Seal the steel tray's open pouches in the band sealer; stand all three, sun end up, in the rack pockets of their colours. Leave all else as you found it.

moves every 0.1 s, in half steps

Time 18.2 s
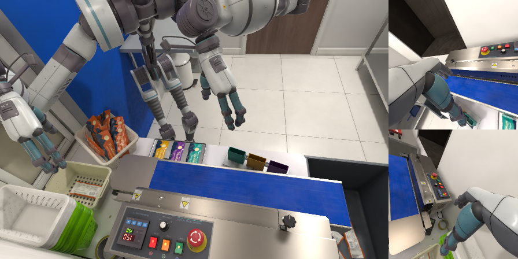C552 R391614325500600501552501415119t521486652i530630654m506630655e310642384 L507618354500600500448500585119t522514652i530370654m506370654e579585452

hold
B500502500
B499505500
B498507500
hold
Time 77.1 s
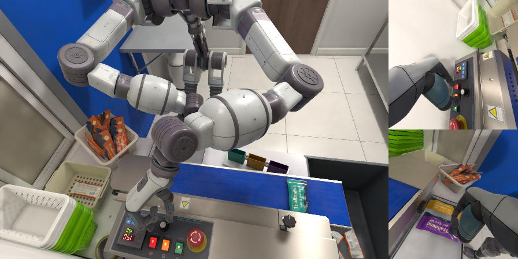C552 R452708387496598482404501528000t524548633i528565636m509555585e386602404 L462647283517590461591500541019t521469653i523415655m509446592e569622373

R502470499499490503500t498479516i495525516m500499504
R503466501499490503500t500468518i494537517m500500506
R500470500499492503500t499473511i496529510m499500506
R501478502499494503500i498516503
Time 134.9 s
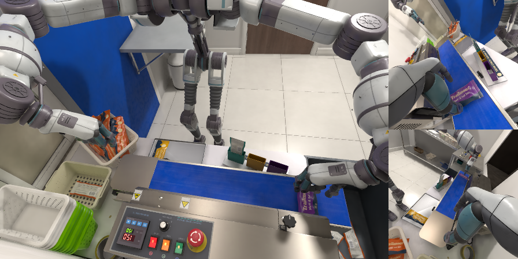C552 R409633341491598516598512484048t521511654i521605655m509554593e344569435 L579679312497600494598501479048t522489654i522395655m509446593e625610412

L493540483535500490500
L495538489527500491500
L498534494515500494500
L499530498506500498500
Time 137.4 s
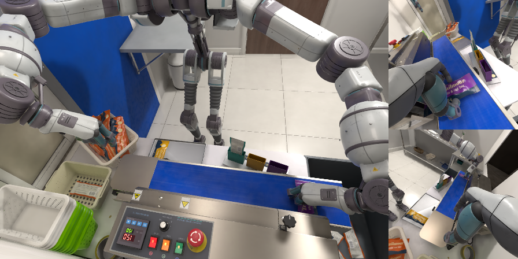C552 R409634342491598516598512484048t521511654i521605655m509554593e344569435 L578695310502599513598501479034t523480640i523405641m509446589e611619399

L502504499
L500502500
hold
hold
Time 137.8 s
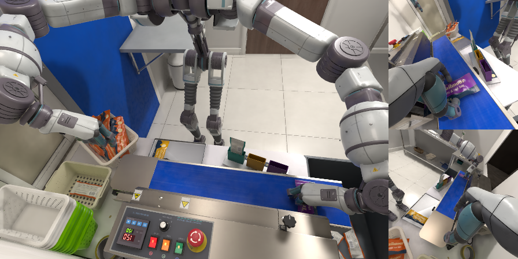C552 R409633341491598516598512484048t521511654i521605655m509554593e344569435 L578695310502599514598501479033t523479640i524405640m509446587e611619399

L500500500
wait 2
L500500500
L500498500
L500498500
L500496500
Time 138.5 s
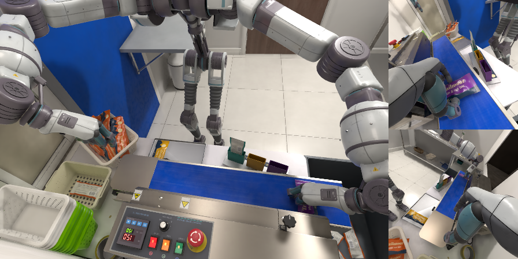C552 R409633341491598516598512484048t521511654i521605655m509554593e344569435 L578694310502599514598500479032t523478639i524406640m509446587e612619399

L500496500i500504499m500500499
L501496502502500499500i500505498m500499498
L500496506t500496499
L502496514502500499500t501494499i501506498m500500498
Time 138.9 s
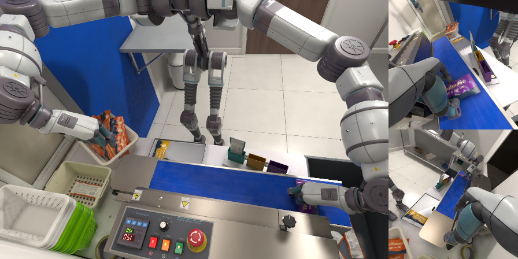C552 R409633341491598516598512484048t521511654i521605655m509554593e344569435 L578693310503599514598500479033t523479640i524407639m509445585e612619400

L506492524502500499500t501492498m500500498
L509484531i501507498m500500497
L510472533498502501500t501491498
L505450526489504505500i501508498m500499497
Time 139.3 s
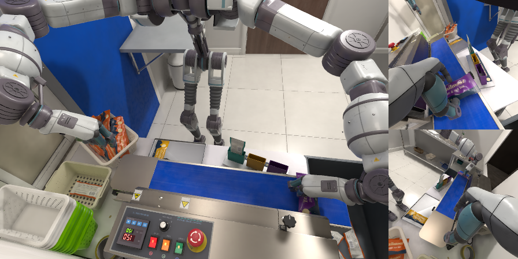C552 R409633341491598516598512484048t521511654i521605655m509554593e344569435 L580690316503599514598500479033t524479639i524406639m509445582e618616405

L501432519477506508500
L494424518463508511500
L487428521454510515500
L483434527446512516500
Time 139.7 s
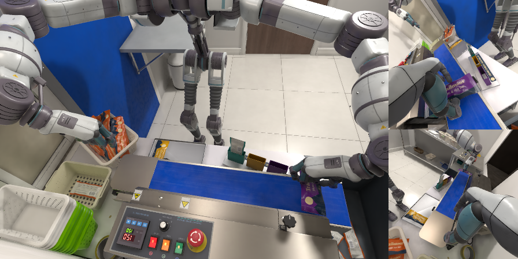C552 R409634341491598516598512484048t521511654i521605655m509554593e344569435 L578675319497599490596500473034t524479639i524406639m509444580e630607419

L478442529441512519500t500490498i501509497m500500499
L476452536439512519500
L477458542439514519500
L482470560439514519500
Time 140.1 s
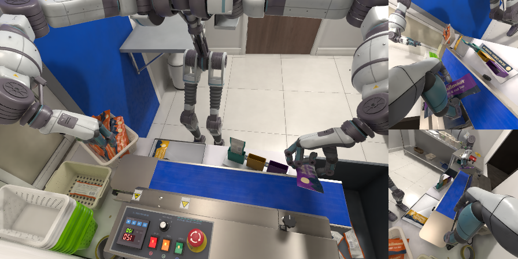C552 R409633341491598516598512484048t521511654i521605655m509554593e344569435 L572664324483585450593498464034t524479640i524407639m509444579e642592441

L488482579441512519500e533428619
L497494595446512516500
L500500602448512516500
L503512599452510514500
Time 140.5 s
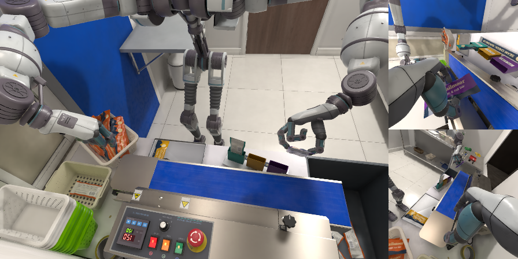C552 R409633341491598516598512484048t521511654i521605655m509554593e344569435 L570660342469556423590492458034t524479640i524407639m509444579e647580466

L501524591453510513500
L501540574460510513500
L501560548467508510500e505548537
L500574522474506506500e503548501
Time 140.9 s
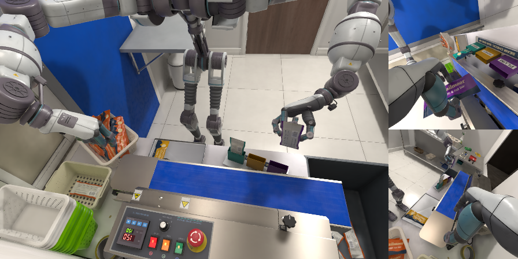C552 R409633342491598515598512484048t521511654i521605655m509554593e344569435 L569666357461529412589487456034t524480640i524407639m509444579e649587482

L502580504484506504500
L500574496490504502500
L500564494
L498548494497500499500
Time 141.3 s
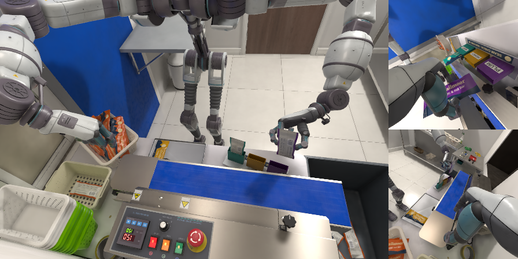C552 R409634341491598516598512484048t521511654i521605655m509554593e344569435 L569682357458520411588485455034t524479640i524407639m509444579e649595476

L500532496500500500500
L499518498
hold
hold
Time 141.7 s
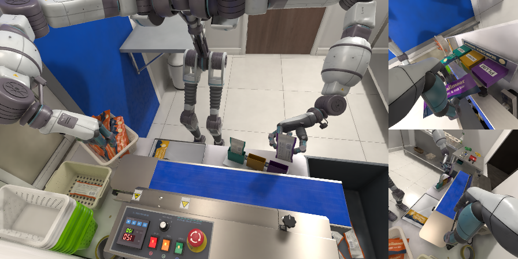C552 R409633341491598516598512484048t521511654i521605655m509554593e344569435 L569686357458519411588485455034t524480640i524407639m509444579e649596472

L500500500
hold
L499502498
L496506495497498499500
L491510493493494499500
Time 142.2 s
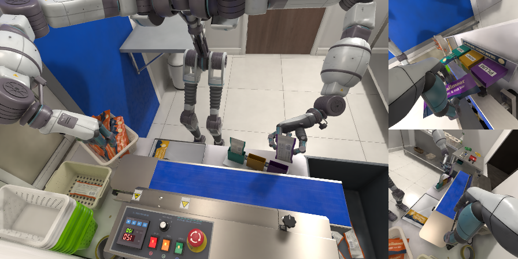C552 R409633341491598516598512484048t521511654i521605655m509554593e344569435 L569687356459518411589484456034t524480640i524407639m509444579e649597472

L487516490491492499500
L485520491491494499500
L487520495495496498500e497504477
L489518500497498499500e498498479
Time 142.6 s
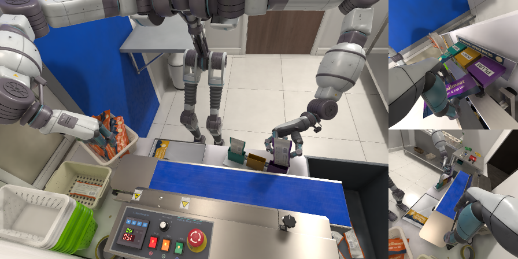C552 R409633341491598516598512484048t521511654i521605655m509554593e344569435 L566690354463514408590481461034t524480640i524407639m509444579e648600469

L488516503e498494479
L487514505e497498482
L486508504e498496486
L489510505503500503500e497496482
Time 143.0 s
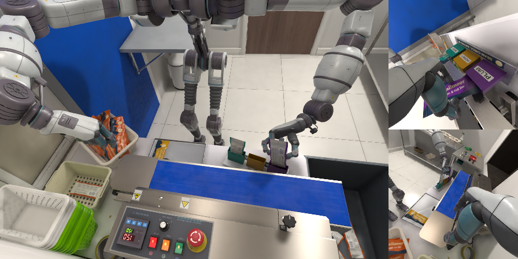C552 R409634341491598516598512484048t521511654i521605655m509554593e344570435 L563693355463514408590481461034t523480640i524407639m509444579e648599465

L495510498507500506500e495492474
L503520497510502509500e494494466
L509522490512502512500e490498461
L512526488514500512500e490498456
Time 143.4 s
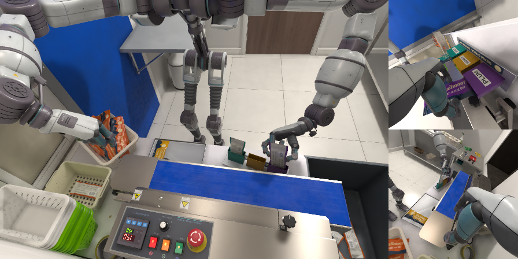C552 R409634341491598516598512484048t521511654i521605655m509554593e344569435 L564697354461518410591491459034t523480640i524407639m509444579e647598458

L514532487513500510500e491500452
L511534491510500509500e489502453
L508538494e491506458
L505530496e492506466
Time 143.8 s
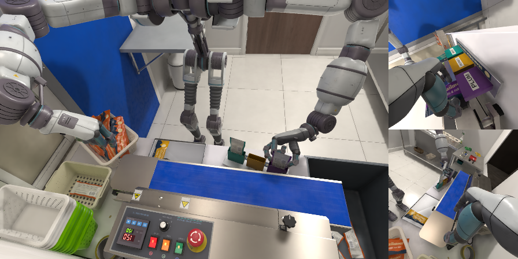C552 R409634341491598516598512484048t521511654i521605655m509554593e344569435 L566705352460522411591498459034t524479640i524406639m509444579e644598449

L502522499
L499512498
hold
hold
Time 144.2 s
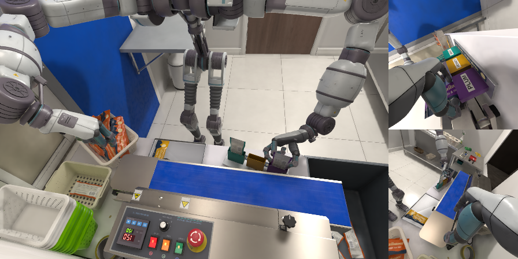C552 R409633342491598516598512484048t521511654i521605655m509554593e344569435 L566707352460521411591498459033t523479639i524407639m509444579e643599446

L499502498
hold
L500502500t500495499i501505499
L501500502t500499500i500501500
L502500504t500501501i500500501
L503498507t500501502i500499502
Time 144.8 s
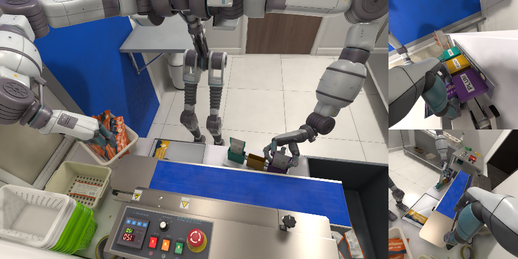C552 R409634341491598516598512484048t521511654i521605655m509554593e344569435 L566707353460521411591498459034t523480640i524406639m509444579e643599446

L504498509t499502503i499498503
L503498507t499502503i499497504m500500501
L504498509t499505508i499498507m500501506
L505498513t499506510i499492512m500500507
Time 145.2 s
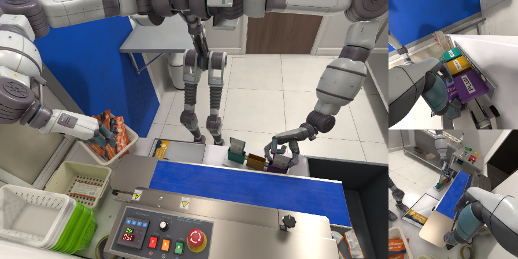C552 R409633341491598516598512484048t521511654i521605655m509554593e344569435 L567707355460521411591498459040t522484647i522402647m509445583e644598448

L511496521i499493510m500500507
L516492532t502503504m500500507
L520486542t501502501i500499501m500501506
L519476546t500501500i500499500
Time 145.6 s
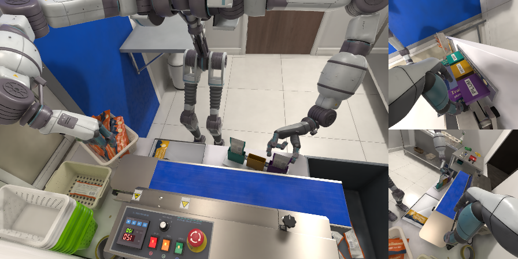C552 R409633341491598516598512484048t521511654i521605655m509554593e344569435 L571704362460521411591498459048t523489653i522396654m509445591e646595453

L518472542t499501500m500500502
L515476531t499501500
L508486518
hold
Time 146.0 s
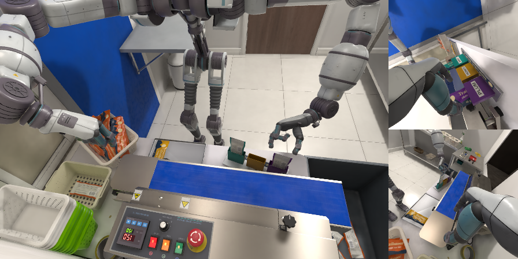C552 R409633342491598516598512484048t521511654i521605655m509554593e344569435 L573700368460521411591498459049t522489653i522395654m509445592e647591462

L500500500
hold
hold
L498482501498508496500t500499500
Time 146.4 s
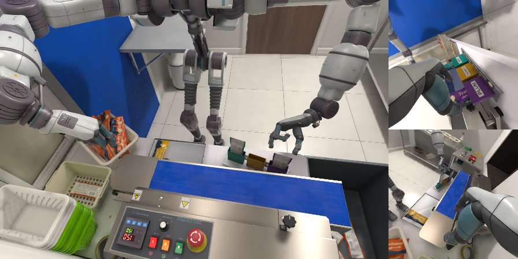C552 R409633341491598516598512484048t521511654i521605655m509554593e344569435 L573700368460522411591498458049t522489653i522395654m509445592e647591462

L496462502496520491500
L493430503492534482500
L484404504489546474500e503456538
L469394509488554466500i500501500e501452532
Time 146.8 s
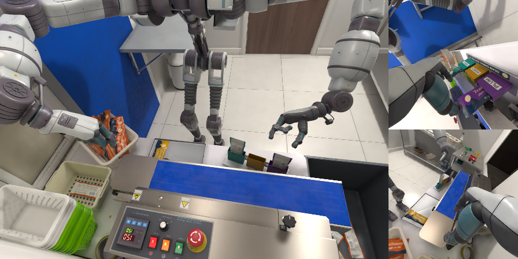C552 R409633341491598516598512484048t521511654i521605655m509554593e344569435 L570684369441524423575482437048t521489653i522395654m509445593e648584468

L447400514486554462500
L415424521483550459500
L388446523483546459500
L370460527483544459500
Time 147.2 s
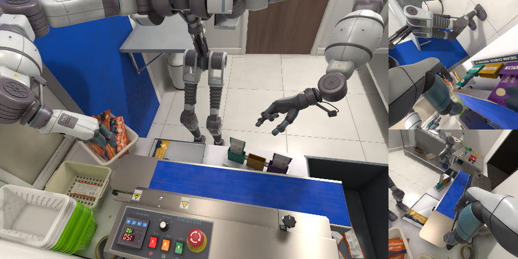C552 R409633341491598516598512484048t521511654i521605655m509554593e344569435 L551669375426536444539456419048t521489653i522396654m509445593e647576468

L366468526483542459500e492514440
L366476526483542459500e491540423
L367480524481542460500e484568400
L379484521482538462500
